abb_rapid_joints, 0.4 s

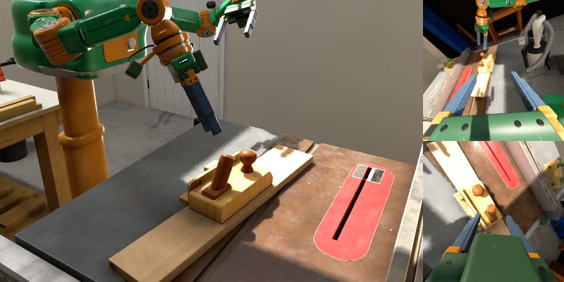R joints 89 36 -68 65 70 -82 -23, 553 -216 180, 48 5 -87, 66 -67 33, 60. L joints 47 62 -14 96 -57 83 -63, 390 154 270, 26 -87 -43, -95 -13 -30, 80. Torso joints 853. Camera 897 -774 465, -47 77 -43, 85 53 0
T_ROB_R: MoveAbsJ [89.5,36.3,-68.2,64.8,70.1,-81.7,-22.6], vmax, fine, tool0;
T_ROB_R: g_MoveTo 59.6;
T_ROB_L: MoveAbsJ [46.7,62.4,-13.8,96.2,-57.4,82.8,-63.1], vmax, fine, tool0;
T_ROB_L: g_MoveTo 80.0;
Set_torso [853.2];

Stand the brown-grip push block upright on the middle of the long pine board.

T_ROB_R: MoveAbsJ [90.0,36.0,-68.1,64.3,70.3,-82.2,-22.8], vmax, fine, tool0;
T_ROB_L: MoveAbsJ [46.7,62.4,-13.8,96.3,-57.4,82.8,-63.1], vmax, fine, tool0;
